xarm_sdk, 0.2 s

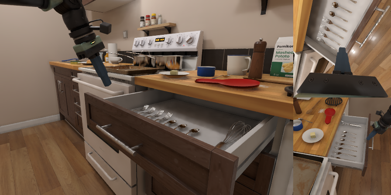R 315 83 937, 40 -2 -91, -86 -36 -37, 0. Camera 62 -409 1027, 63 73 -25, 76 -65 0
arm.set_servo_cartesian([315.1, 83.5, 937.5, -158.1, -9.6, -70.8])
arm.set_gripper_position(0)

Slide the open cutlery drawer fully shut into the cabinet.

arm.set_servo_cartesian([302.0, 70.8, 932.5, -157.0, -6.2, -79.5])
